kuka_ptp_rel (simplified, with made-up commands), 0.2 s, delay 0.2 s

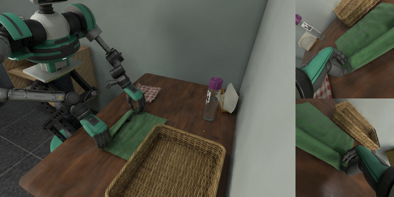R joints 73 64 -92 110 32 -52 72, 518 -249 15, 1 0 -100, 100 -6 1, 15, tips 15 32 124, 21 62 125, 4 62 125, -13 63 122, -27 65 109. L joints 42 15 -53 94 7 -79 50, 535 0 16, 0 0 -100, -100 6 0, 16, tips 15 -31 124, 21 -62 125, 4 -62 125, -13 -62 122, -28 -65 109. Torso joints 226. Base. Camera 944 -634 589, -39 74 -55, 89 46 -2

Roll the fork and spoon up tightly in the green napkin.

R: PTP_REL {A1 -0.64, A2 1.63, A3 -0.05, A4 2.23, A5 -0.70, A6 0.12, A7 0.12}
R: GRIP(17.6)
R: SET_thumb({thumb_x -1.0, thumb_y -1.2, thumb_z 0.7})
R: SET_index({index_x 0.0, index_y -0.8, index_z 1.0})
L: PTP_REL {A1 -1.66, A2 0.82, A3 -0.50, A4 3.07, A5 -1.40, A6 -1.64, A7 1.23}
L: GRIP(16.2)
